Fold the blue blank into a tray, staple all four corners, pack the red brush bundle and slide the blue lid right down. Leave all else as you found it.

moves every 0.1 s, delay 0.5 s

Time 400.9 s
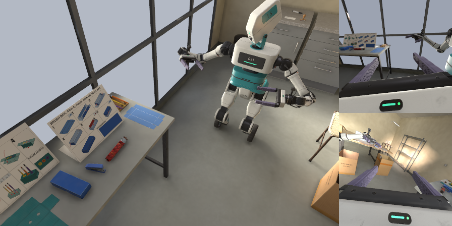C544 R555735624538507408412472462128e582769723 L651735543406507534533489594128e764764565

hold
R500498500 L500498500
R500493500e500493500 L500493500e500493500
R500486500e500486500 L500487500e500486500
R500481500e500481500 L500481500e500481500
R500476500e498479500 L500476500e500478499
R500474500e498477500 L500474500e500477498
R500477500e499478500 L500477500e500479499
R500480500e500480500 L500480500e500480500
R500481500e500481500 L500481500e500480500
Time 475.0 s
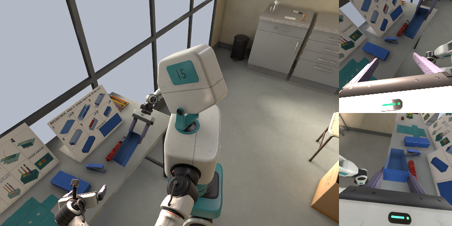C544 R447753455459561432415500552072e537690537 L411729366489573567598499518128e476691273

R501522501494500504500 L507488480498496500500
R501517500 L508488479498496500500
R500511499499500501500 L506491483498496500500
R500505500 L503495492
hold
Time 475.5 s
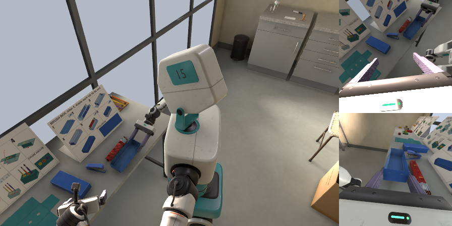C544 R445768452451538421415500553072e535704535 L415723355484576562596499526128e485686269

hold
hold
R500500500500500500526
hold
hold
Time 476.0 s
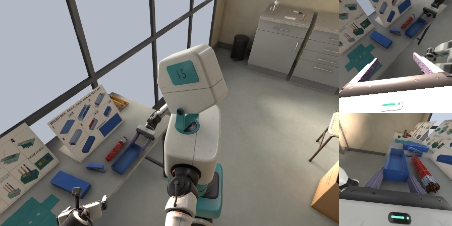C544 R445776452450531419415500553072e535712532 L418718346479578559594500533128e493681266

hold
hold
hold
R502491504
R507473512
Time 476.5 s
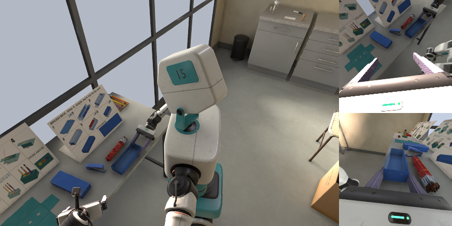C544 R445776452450532420415500553082e535712532 L418718346480578559594500533128e493681266

R508461517501500499478
R501461515505499498500
R491468510509498495500
R482476505512497493500
R477482503513497492500
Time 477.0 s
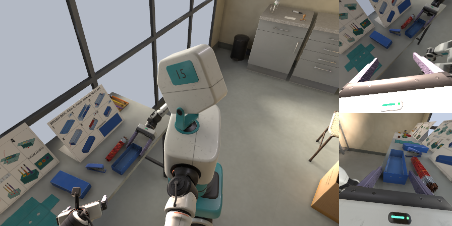C544 R446773453450532420415500553098e535711533 L418718346480578559594500533128e493681266

R474487502515498491500
R473494503516499491500
R470502504517499491500
R468509505517499491500
R467515505517499491500
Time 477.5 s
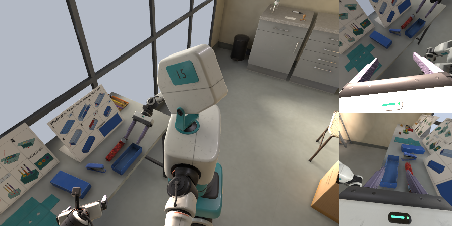C544 R442756459456547424413499550076e538695537 L418718346480578559594500533128e493681266

R472516504515498492500
R485510502509499496500
hold
R501500500
hold
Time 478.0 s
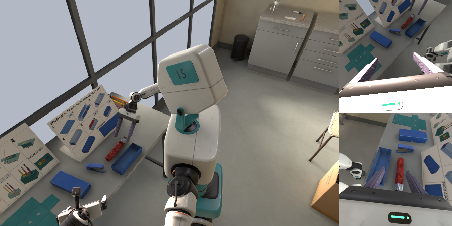C544 R426756461469574441412500547076e518698534 L418718346480579558594500533128e493681266

hold
R498513497
R497525495 L500500500499500500500
R497529494
R497525495
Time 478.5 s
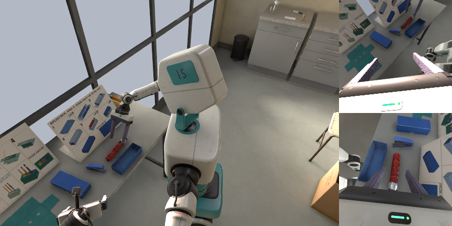C544 R421759462474582449411500546076e505699530 L418718347480578559594500533128e493681266

R497521495500500500500
R498517496
R499509498
R500503499
hold
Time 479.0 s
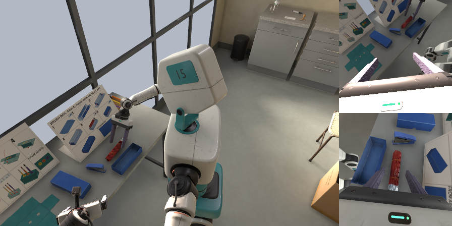C544 R420769460474582449411500545076e504703528 L418718346480579558594500533128e492682267

R500500500500500500460
R500500500500500500460
R500500500500500500460
hold
R500500500500500500461
hold
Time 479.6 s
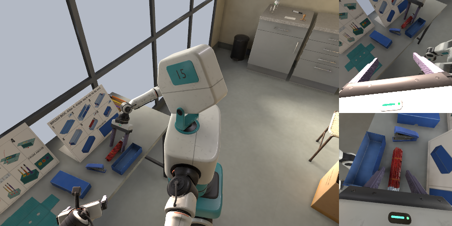C544 R419775458474582449411500545076e502706527 L418718346480579558594500533128e492682267

hold
hold
R500500500500500500492
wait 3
R501487499
R503475498e500487504
R507467494502501499500
R513465488503501498500
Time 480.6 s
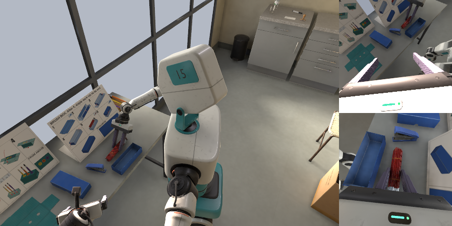C544 R419775458474582449411500545039e502706527 L418718346480579558594500533128e492682267

R516465485504502497500
R518468483505502497500
R522477479505502497500
R526488476505503496500
R528503475505503496500
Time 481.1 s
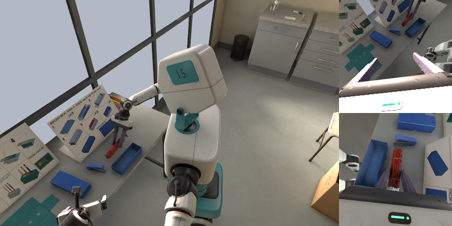C544 R421764456474583451411500546039e503702528 L418718346480579558594500533128e492681267

R525513477504502497500
R516511485
L500500500
hold
R499500500500500500500
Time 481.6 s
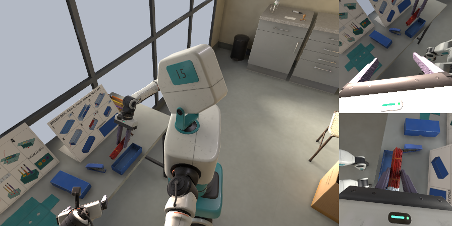C544 R433752446477589461414500551039e500695528 L418718346480579558594500533128e493681267

hold
R500501500500500499500
R500509500498501496500
R500518499495502492500
R500520498494502491500
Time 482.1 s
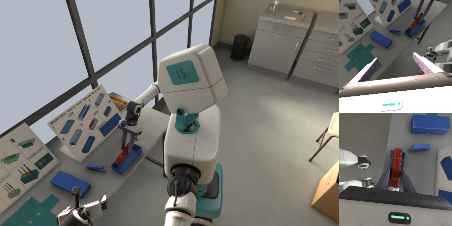C544 R438756440478590463414500552039e497697526 L418718346480579558594500533128e493681267

R500517498496502493500
R498510496498501497500e496502497
R497505494499500500500
R498505496498500501500
R499508500496500502500
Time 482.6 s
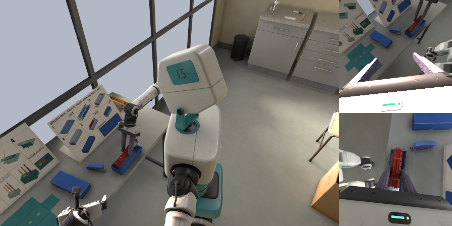C544 R438761440485590460416510553039e496699526 L418718346480579558594500533128e493681266

R498506503496500502500
R497503504498500502500
R496503502500500504500
R498505501501500506500
R500507501500499508500
